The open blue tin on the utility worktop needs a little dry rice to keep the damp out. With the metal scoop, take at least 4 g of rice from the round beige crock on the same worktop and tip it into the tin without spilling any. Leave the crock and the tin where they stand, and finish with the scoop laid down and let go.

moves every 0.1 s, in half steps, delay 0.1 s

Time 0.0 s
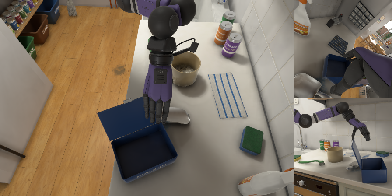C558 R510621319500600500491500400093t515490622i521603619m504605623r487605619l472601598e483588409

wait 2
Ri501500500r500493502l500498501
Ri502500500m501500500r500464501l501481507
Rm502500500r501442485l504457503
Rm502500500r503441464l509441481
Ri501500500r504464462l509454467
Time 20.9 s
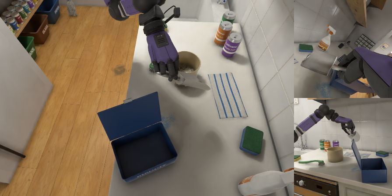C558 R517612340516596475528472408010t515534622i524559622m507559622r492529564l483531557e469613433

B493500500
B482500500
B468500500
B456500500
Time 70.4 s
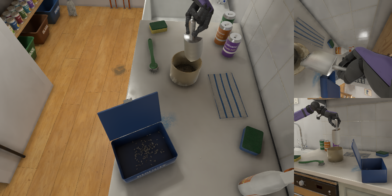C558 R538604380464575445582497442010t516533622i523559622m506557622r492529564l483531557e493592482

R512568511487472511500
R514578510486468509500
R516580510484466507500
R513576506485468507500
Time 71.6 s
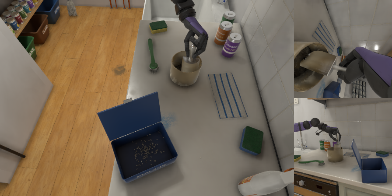C558 R543633383471571435591498458010t515534622i523559622m506558622r492529564l483531557e481606490

R486500496515528489500
R482504495515528489500
R484502497515528489500
R480506498515528489500
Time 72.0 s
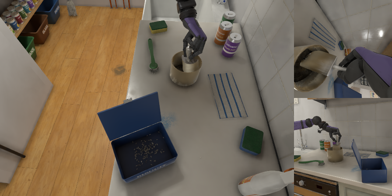C558 R540633383466580450580497440010t515534622i523559622m506558622r492529564l483531557e486602488

R479506499515528487500
R477508501515528487500
R480504502511528490500
R490482508503520501500
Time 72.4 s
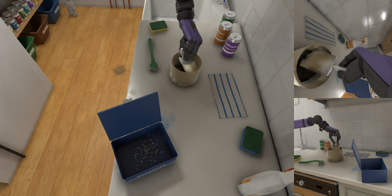C558 R535635383466588466566497425010t515534622i523559622m506558622r492529564l483531557e488599485

R501462515492512515500
R507462523485510524500
R504478530481512531500
R502492531480514534500
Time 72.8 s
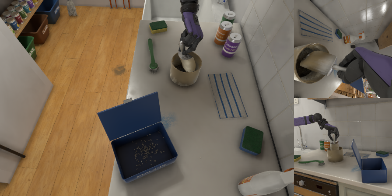C558 R534629387454581465558498419010t515534622i523559622m506558622r492529564l483531557e494594486

R503498528481514531500
R501508523485510526500
R501514516489506518500t500521491i499491497
R500518506497502505500
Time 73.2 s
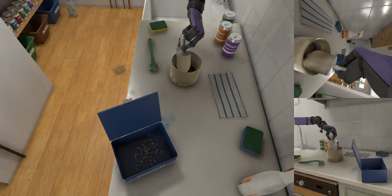C558 R534629392436566461551499414010t515534622i523559622m506558622r492529564l483531557e503589490

R503518497506498492500
R501514489511496482500
R500506487515494474500
R494504483516492472500
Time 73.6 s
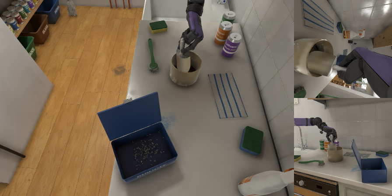C558 R535633391441572463552499415010t514534622i523559622m506558622r492529564l483531557e502590490

R487506479518490471500
R486510477519490473500
R489508478515490476500t502521491
R500486487504492492500
